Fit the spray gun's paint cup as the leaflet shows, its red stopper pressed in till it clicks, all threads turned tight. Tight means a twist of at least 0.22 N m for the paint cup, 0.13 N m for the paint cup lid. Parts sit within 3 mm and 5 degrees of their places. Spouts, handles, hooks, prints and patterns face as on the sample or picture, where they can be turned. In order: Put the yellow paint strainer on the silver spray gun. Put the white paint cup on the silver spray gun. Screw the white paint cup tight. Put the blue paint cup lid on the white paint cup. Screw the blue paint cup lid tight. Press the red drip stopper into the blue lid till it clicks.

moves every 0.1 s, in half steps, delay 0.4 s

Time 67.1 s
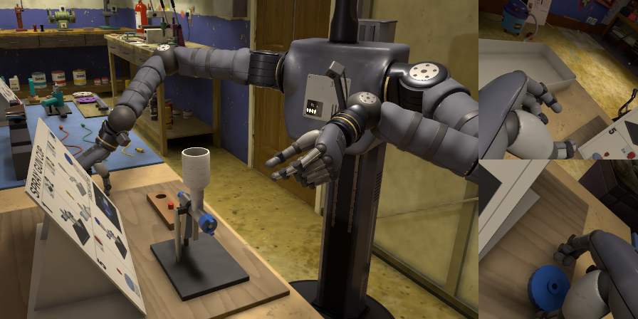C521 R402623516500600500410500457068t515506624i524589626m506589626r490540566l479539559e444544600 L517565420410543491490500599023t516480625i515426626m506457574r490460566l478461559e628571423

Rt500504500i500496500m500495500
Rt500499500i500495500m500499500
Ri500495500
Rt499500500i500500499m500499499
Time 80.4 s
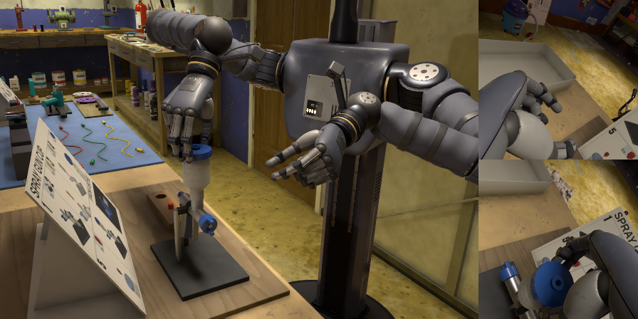C521 R481564441501600500447501415052t514512624i524580625m506579625r490541558l479540552e454516535 L517565420410543491490500599023t516480625i515426626m506457574r490460566l478461559e628571423

R502500496501602501500
R502500496503602500500
R503500497501592499500
R503500497501574499500t506519497i499492499r500501499e553518454
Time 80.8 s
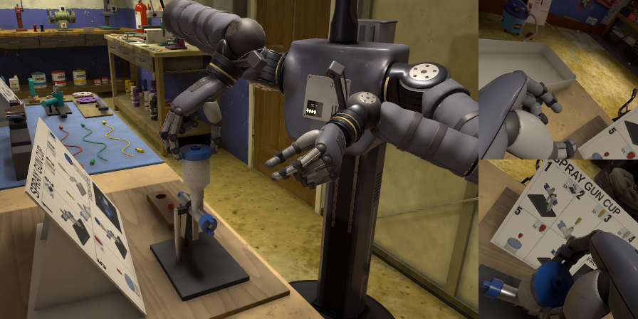C521 R481564441500600500403500475052t513512624i524579625m506579625r490542557l478541552e467509522 L517565420410543491490500599023t516480625i515426626m506457574r490460566l478461559e628571423

R501500499503548500500e544502471
R501498499501522501500
R500498497
R500500497500500497500
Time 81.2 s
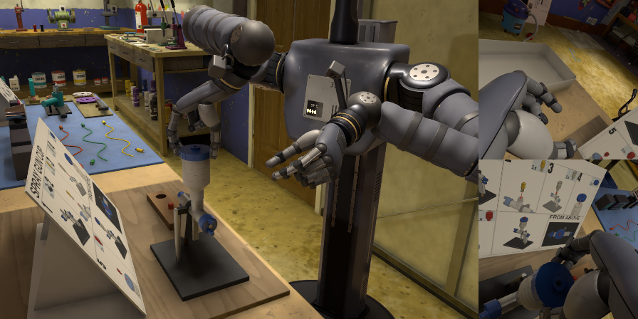C521 R481564441500600500410500544052t513512624i524579625m506579625r490542556l478542551e481514508 L517565420410543491490500599023t516480625i515426626m506457574r490460566l478461559e628571423

R499500499500500500500
hold
R499500499
hold
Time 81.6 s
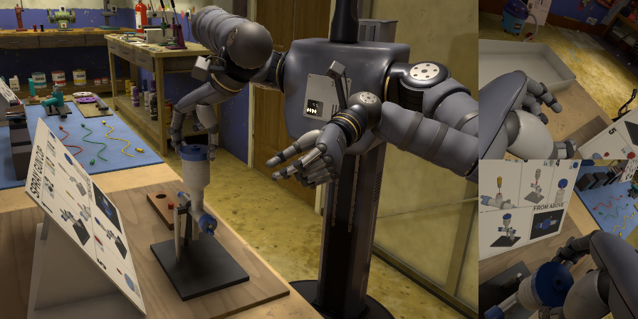C521 R481564441499600500418499557052t514512624i523580625m506580625r490543556l478542551e486514504 L517565420410542491490500599023t516480625i515426626m506457574r490460566l478461559e628571423

hold
R500500497t503510499i500495499m500495499
R502498496502498496500t500501500i500499500m500499500
R502498496502494496500t500499500i500501500m500501500
R500500497501488499500t500497500i500502500m500502500e490504504
R501500499501468499500t501497500i500504500m500503500e471506513
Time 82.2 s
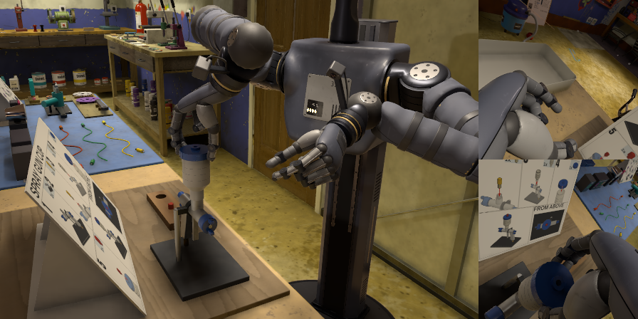C521 R481564441498600500418499557052t514512624i523580625m506579625r490543556l478542551e486514505 L517565420410542491490500599023t516480625i515426626m506457574r490460566l478461559e629571423

R501500499501446499500t501496500i500505500m500505500r500499502l500499501
R500498500500424497500t501498500m501505499r500498504l500498504e459466548
R501498501500408497500m501503500r500499503l501497504
R501500504500402500500r500499506l501499505
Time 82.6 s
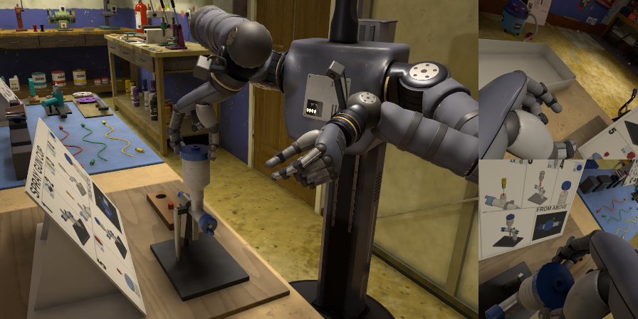C521 R481564441499600500415499553056t513510624i523581625m506582626r490543556l478542551e485514505 L517565420410543491490500599023t516480625i515426626m506457574r490460566l478461559e628571423

R501500501500400500500m500499500
R500500500499400499500t501500500l500500503
R500500500499400499500r500500502
R501500501500400500500r500500502l500500502e440530565
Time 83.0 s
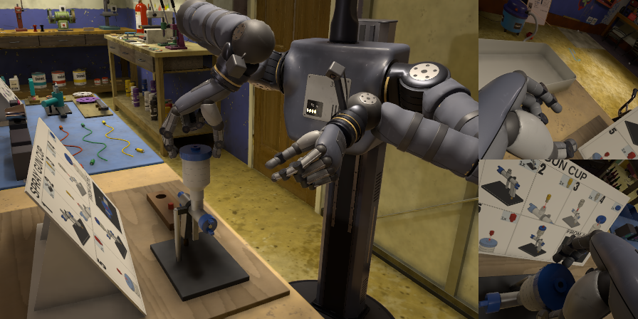C521 R481564440500600501400500501064t514507624i524586625m506587625r490541559l478540554e475510514 L517565420410543491490500599023t516480625i515426626m506457574r490460566l478461559e629571423

R500500503501400499500r500500502
R499500501500404497500
R499502499500408497500e466548531
R499502499499410499500
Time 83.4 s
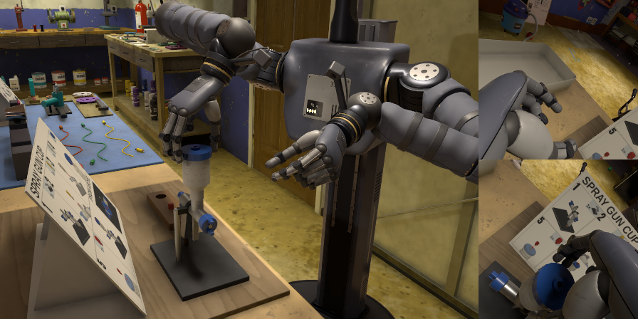C521 R481564440500600500427500432064t515507624i524586625m507586625r490541564l478539558e460512529 L517565420410543491490500599023t516480625i515426626m506457574r490460566l478461559e629571423

R499500499499412499500
R500502500500410500500e497542481
R500502500500406500500
R500500500500404500500
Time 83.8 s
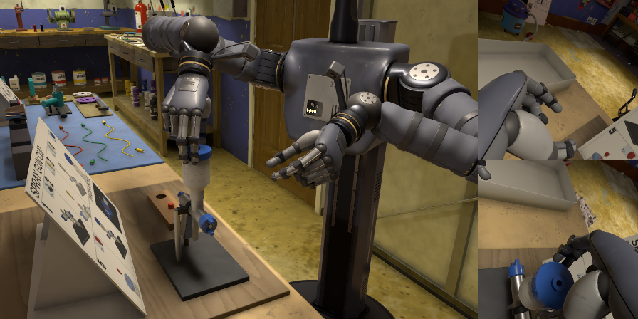C521 R481564441500600501491501400064t515507624i524586625m506586625r490541566l478539559e450521538 L517565420410543491490500599023t516480625i515426626m506457574r490460566l478461559e629571423

R499500499500400500500
R501500499500406500500e548512422
R503502500500422500500
R501500501500446500500
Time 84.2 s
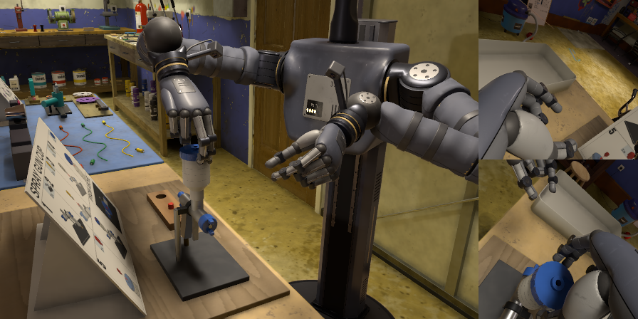C521 R481564441500600500556500417064t515507624i524586625m506586625r490541566l478539559e449531535 L517565420410543491490500599023t516480625i515426626m506457574r490460566l478461559e628571423

R499500501500474500500
R499500501
hold
hold
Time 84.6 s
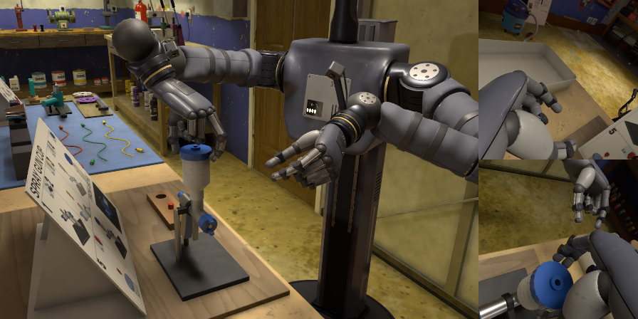C521 R481564440501600500596500471064t515507624i524586625m506586625r490541566l478539559e458535520 L517565420410543491490500599023t516480625i515426626m506457574r490460566l478461559e628571423

Rt500506500i500495500m500495500
R500500500500504500500
R499500501500508500500t500506500i500495500m500495500
R499500501500516500500t500500501i500495500m500495500
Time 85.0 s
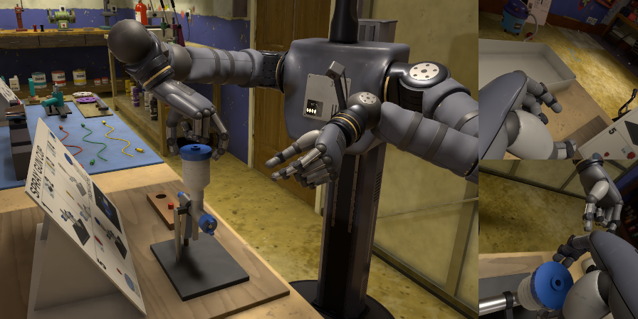C521 R481564441501600500598499482064t515507624i524586625m506586625r490541566l478539559e461535516 L517565420410543491490500599023t516480625i515426626m506457574r490460566l478461559e628571423

R500500500500534500500t500499500i500499500m500499500e474496531
R500500500500558503500t501507500i500498500m500498500
R499500501500582503500t501516499i500496500m500496499r500500497l501500498
R499498501500598500500t502520497i499492499m500493498e458474576
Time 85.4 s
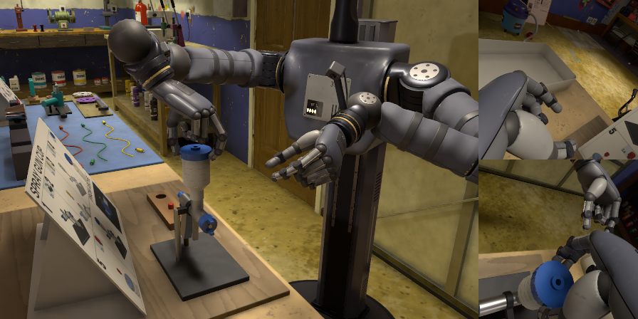C521 R481564441501600500597500478055t515511624i524582625m506581625r490541566l478539559e460536517 L517565420410543491490500599023t516480625i515426626m506457574r490460566l478461559e628571423

R500500500499600499500r500500497l501501497e473452568
R503500500499594499500t501518497i499490499m499491498r500500497
R503498500499592499500l501500498
R503498497500592500500r500500497l500500498e516432515
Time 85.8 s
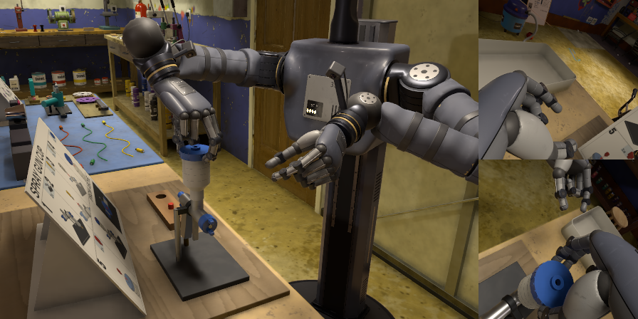C521 R481564441499600501575501434053t515513624i524581626m507580625r490541564l479539558e453534528 L517565420410543491490500599023t516480625i515426626m506457574r490460566l478461559e628571423

R503498497500592500500
R503498497500594500500t502518498r500501497l500500498
R501498499500596500500e548442464
R501498499501586501500t504519498r500501498l500501498
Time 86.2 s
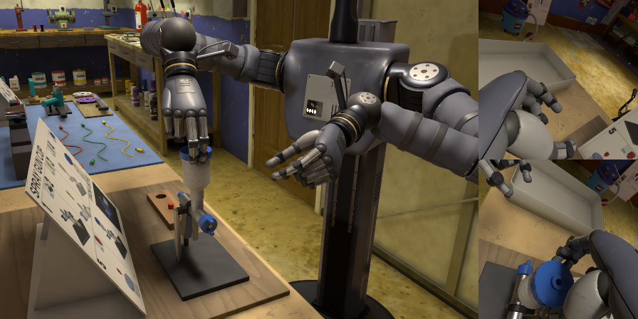C521 R481564441500600501513501401052t514513624i524581625m506580625r490541561l479540555e449524539 L517565420410543491490500599023t516480625i515426626m506457574r490460566l478461559e628571423

R503498497501570501500
R503498497500540500500 L500500500
R500498497500514500500r500501499l500501499
hold
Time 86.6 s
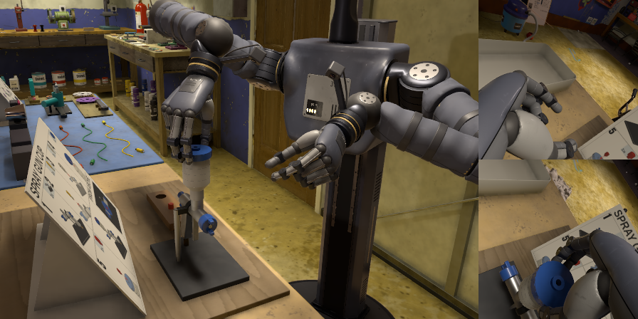C521 R481565441501600500447501415052t513513624i524580625m506579625r490541558l479540553e457510536 L517565420410543491490500599023t516480625i515426626m506457574r490460566l478461559e628571423

hold
R503498497501514501500t505523496i499490499m500491498
R503498497501526501500t505529494i498487498m500488497
R503498497500530500500
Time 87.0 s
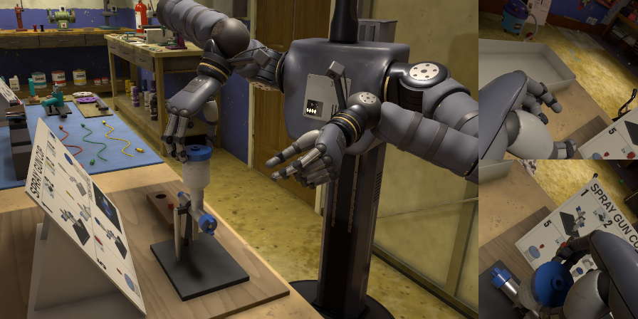C521 R481565441500600500428500431052t513512624i524580625m506579625r490542557l478542551e462506531 L517565420410543491490500599023t516480625i515426626m506457574r490460566l478461559e628571423

R500498497500530500500t506529494i499486498e524490478
R500498497500530500500i499486498m500487497
R500498497500532500500
R500498497501532499500
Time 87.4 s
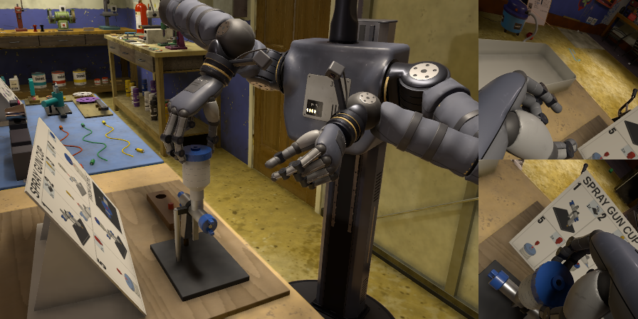C521 R481565441500600500420500440051t513513624i523580625m506579625r490543556l478542551e464506528 L517565420410543491490500599023t516480625i515426626m506457574r490460566l478461559e628571423

R500498497501532499500t507529494
R502500496501532501500
R500500497501530501500
R501498499501524499500t512529494
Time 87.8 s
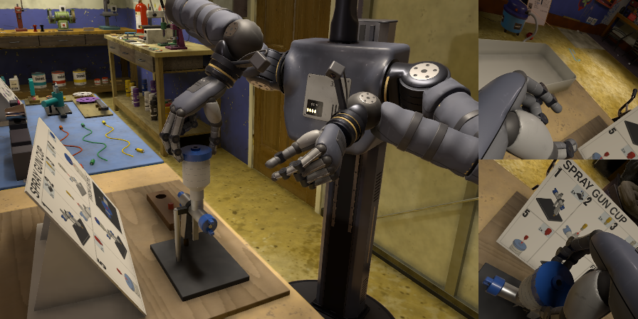C521 R481565441500600500409500459051t512513624i524579625m506579625r490543556l478542551e469504524 L517565420410543491490500599023t516480625i515426626m506457574r490460566l478461559e628571423

R500498500501518499500e516496488
R499500501500494500500t517529494
Rt519529494i497488498
hold
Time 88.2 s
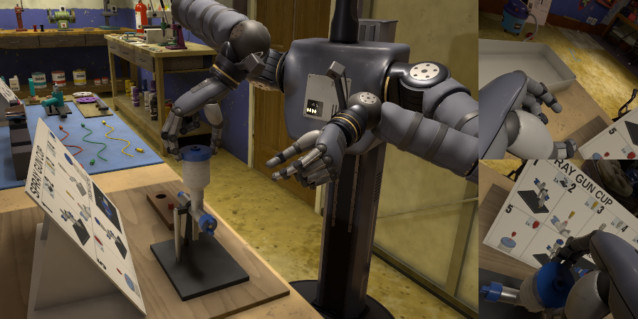C521 R481565441500600500402500479050t507514624i525579625m507580625r490543556l478542551e473504520 L517565420410542491490500599023t516480625i515426626m506457574r490460566l478461559e628571423

hold
Rt517530494i496487498
Rt510517498i498493499m499492498
Rt501502500i500499500m500499500
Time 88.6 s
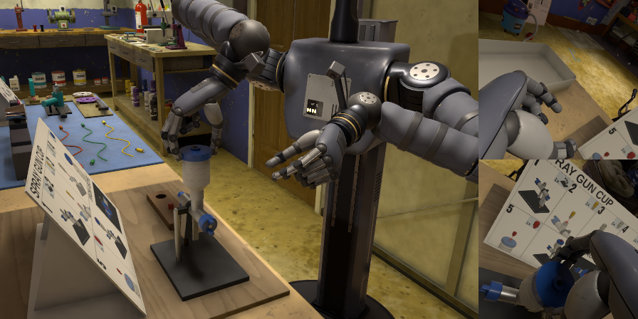C521 R481565441500600500403500476051t510514624i525579625m507580625r490543556l478542551e473504520 L517565420410543491490500599023t516480625i515426626m506457574r490460566l478461559e629571423

R499500499500502500500t500499500i501501500m500501500
Rt501498500i500503500m500503500
R500496500t502497500i500504500m500504500
R500490500t504493500i500507500m500507500r500499502l500499501
R501480499500500500500t506488500i499511500m500511500l501498503
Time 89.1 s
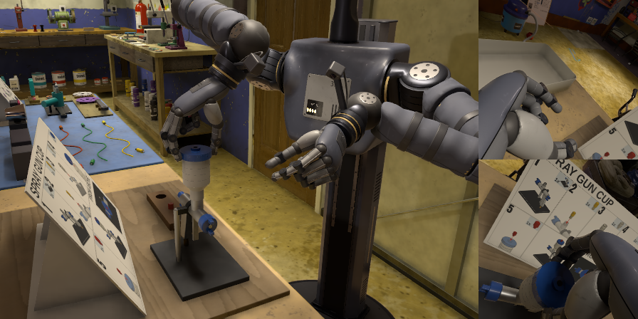C521 R481565441500600500403500476052t508513624i525579625m507580625r490543556l478542551e473504520 L517565420410543491490500599023t516480625i515426626m506457574r490460566l478461559e628571423

R503470500t505492500i499508500m499507500r500498506l501498506
R501464501t503497500r500499504l500500504
R500464503l500500503
R499472501r500500502l500500502
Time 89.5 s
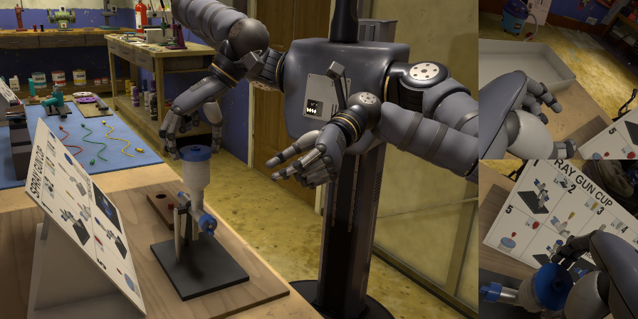C521 R481564441500600500403500476062t510508624i525584625m507585625r490542557l478542551e473504520 L517565420410543491490500599023t516480625i515426626m506457574r490460566l478461559e628571423

R500486500
Rr500500502
Rr500500502l500500501
hold
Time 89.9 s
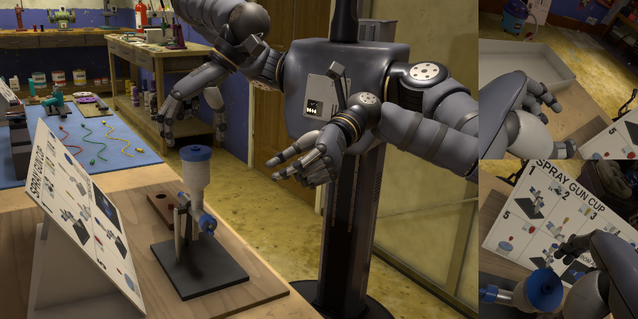C521 R481556441500600500403500476076t514500624i524592625m506592625r490541562l478540557e474501521 L517565420410543491490500599023t516480625i515426626m506457574r490460566l478461559e628571423

Ri500501500
Rt501498500i498504500m499490499r500500501
Rt501493501i495509500m499468485
Rt500489500i493511499m500455462l501499500
Rt500490498i494508498m500467456l501499501
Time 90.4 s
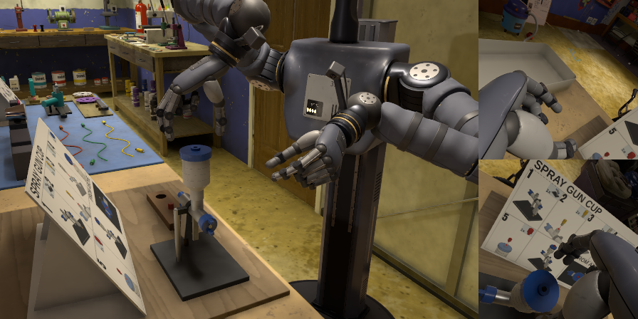C521 R481555441500600500403500476076t514501624i524592625m506592625r490540565l478540559e474501522 L517565420410543491490500599023t516480625i515426626m506457574r490460566l478461559e628571423

Rm501486471
Rt500497499
Ri499503499m501499494
hold
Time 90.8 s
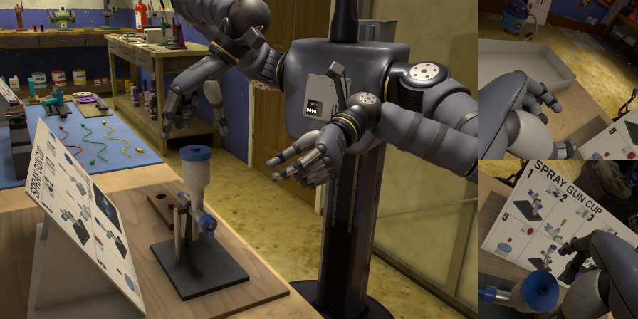C521 R481555441500600500403500476070t515492624i518604625m505550598r490540566l479539559e474501521 L517565420410543491490500599023t516480625i515426626m506457574r490460566l478461559e628571423

Rt500505501i499498500m500500497
R494496514497496500500t500516502i500488501
R487494533497492500500t500517501i500487501
R475496558494488497500t500514500i500488500
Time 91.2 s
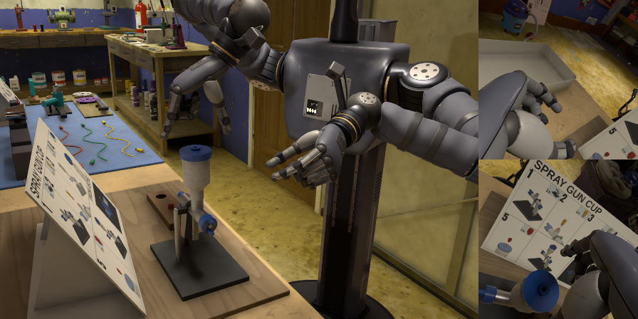C521 R481555441500600500403500476071t515487623i515603625m506543576r490540566l479539560e474501521 L517565420410543491490500599023t516480625i515426626m506457574r490460566l478461559e628571423

R464502579493484495500t500512500i500488500
R461518584493482495500t500514500i500488500e433508602
R465540580493482495500t500507500i500488500e439520599
R468556575493482495500t500504500i500495500e442536593
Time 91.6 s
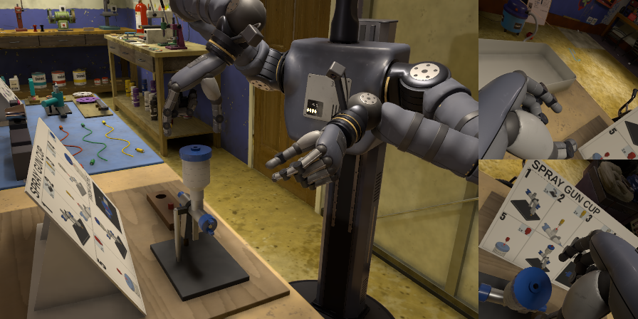C521 R479554445500600499404500472049t515503624i515591625m506543574r490540566l479539560e471500525 L517565420410542491490500599023t516480625i515426626m506457574r490460566l478461559e629571423

R470564568495480494500t500502500i500496500e448544591
R470568565493480493500
R471570564492482494500t500499500
R473572562493482495500t501508499i501490498m500500499r500500499l500500499
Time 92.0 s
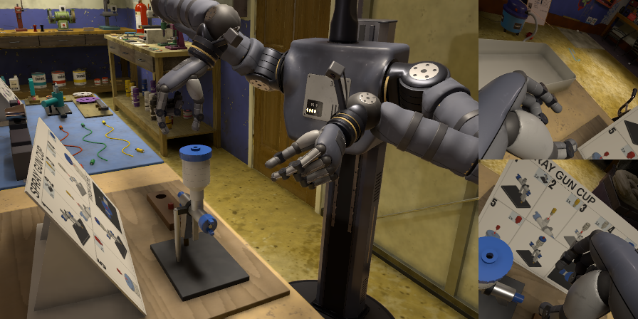C521 R471560463504600493409501459029t515516624i515576625m506543574r490540566l479539560e457502546 L517565420410543491490500599023t516480625i515426626m506457574r490460566l478461559e629571423

R474572561493482495500t500501500i500499500m500501500r499500500l500501500
R473574560493480495500t500501500m500501500l500501500
R473576560493480495500m500500501r500500501l500500501e495564596
R475576558492482494500l500499500e505562592
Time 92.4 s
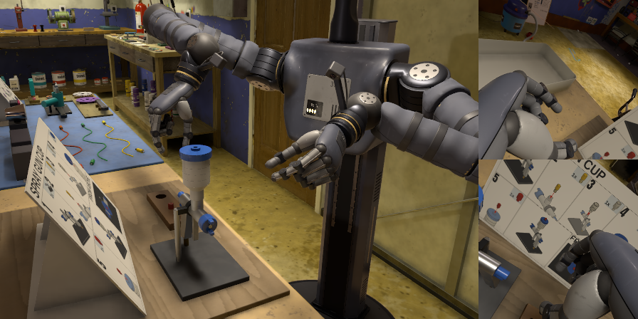C521 R465575477510599488416502446026t515517624i515574625m506543574r490540566l479539560e446513566 L517565420410543491490500599023t516480625i515426626m506457574r490460566l478461559e629571423

R478576556490482495500i500501500e513566591
R481572547492482497500e516562577
R486566535494486497500e514546554
R492552518497490497500e507526526
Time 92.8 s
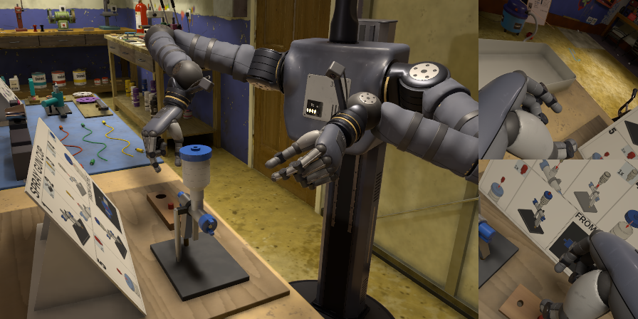C521 R459592490516598484425502434024t515519624i515573625m506544574r490540566l479539560e443528586 L517565420410543491490500599023t516480625i515426626m506457574r490460566l478461559e629571423

R503540503497492497500
R504524496
R503510497500498500500
hold
